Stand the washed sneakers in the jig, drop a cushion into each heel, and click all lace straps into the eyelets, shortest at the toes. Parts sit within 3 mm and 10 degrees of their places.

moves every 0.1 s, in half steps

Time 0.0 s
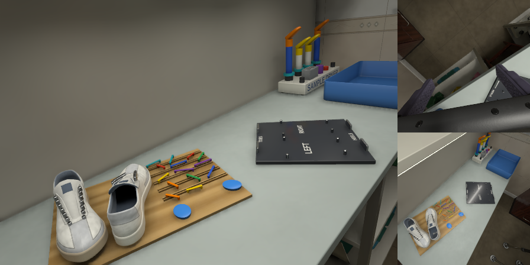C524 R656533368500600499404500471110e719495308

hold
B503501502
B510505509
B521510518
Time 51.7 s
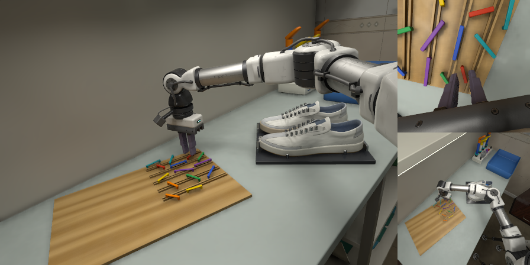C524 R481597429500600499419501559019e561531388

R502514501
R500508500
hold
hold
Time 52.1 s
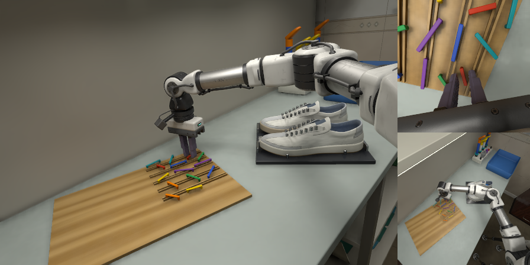C524 R481599429500600499419500559019e561532388

R500500500500500500481
hold
hold
hold
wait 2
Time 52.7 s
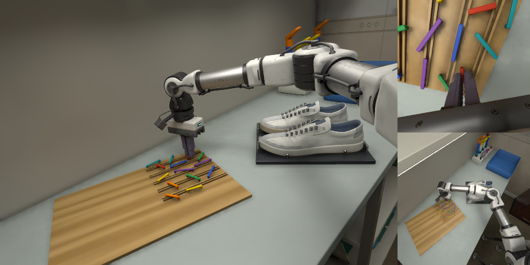C524 R481599429500600499419500559005e561532388

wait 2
R500498500
R500486500
R501470498
R507442500500498500500
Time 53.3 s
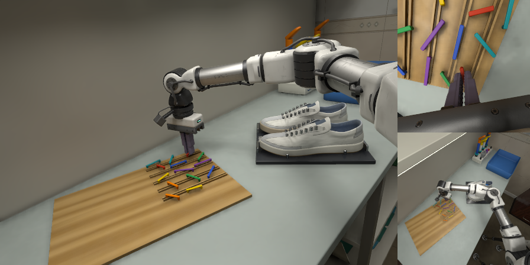C524 R481596429500600499419501558005e561530388

R516420499500496500500
R534412497500492500500
R551418496500488500500
R571432495500486500500
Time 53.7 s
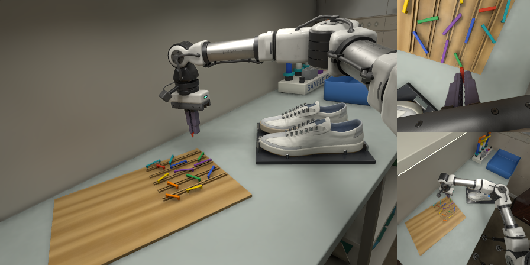C524 R490577428500600500415500553005e568521387

R585446496500486500500
R594464494498484499500
R599474493498484499500
R602488493500484500500
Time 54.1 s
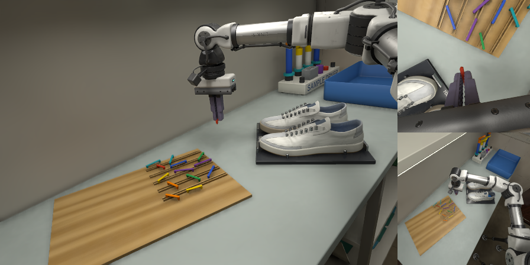C524 R510570427500600500410500543005e586516383

R602494493500482500500
R602500493500482500500
R601504494500484500500
R601506494500486500500
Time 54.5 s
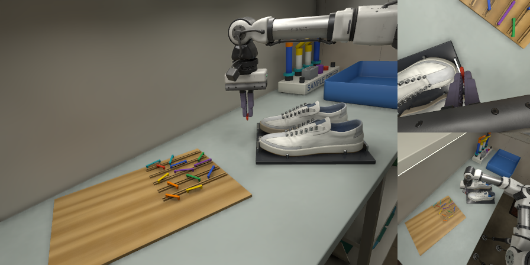C524 R532570425499600500405499531005e604517375

R602510493498486499500
R602516493498486499500
R597524494500490500500
R573534497500494500500
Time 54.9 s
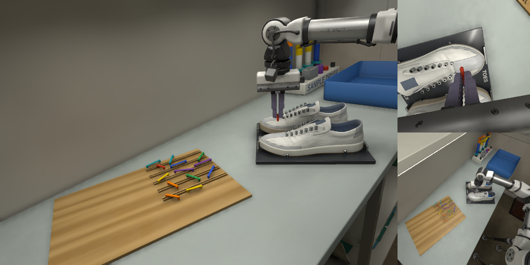C524 R553574424499600500403499523005e619519365

R546542497
R521538498
R507528500
R502516501
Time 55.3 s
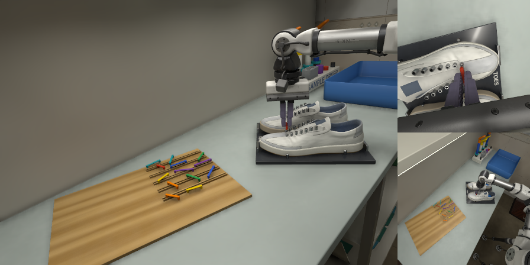C524 R557581423499600499402499522005e623523362

R500510500
R500506500
hold
hold
hold
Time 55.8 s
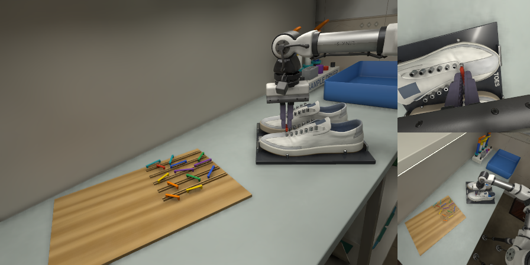C524 R557582424499600500402499522005e623524362

R500504500501500498500
R502508501499500497500
R502510501
R502510501
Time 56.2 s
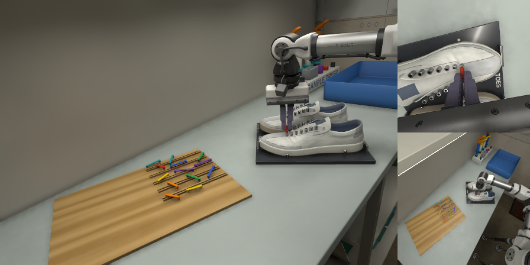C524 R557584424500600499402500522005e622524362

R500512500
R500512500
R500514500
R500518500
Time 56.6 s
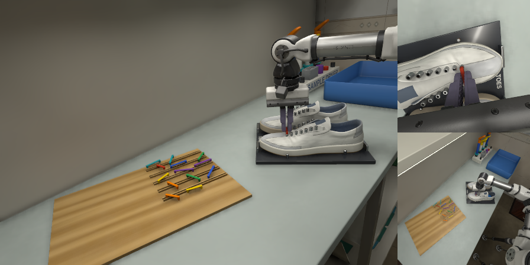C524 R557585424500600500402500522005e622525362

hold
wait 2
R502508501
R502502501500500500510
R500500500500500500508
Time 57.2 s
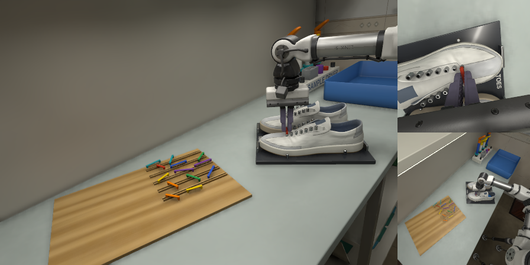C524 R557585424500600500402500522006e623525362

hold
hold
R500498500
R500488500
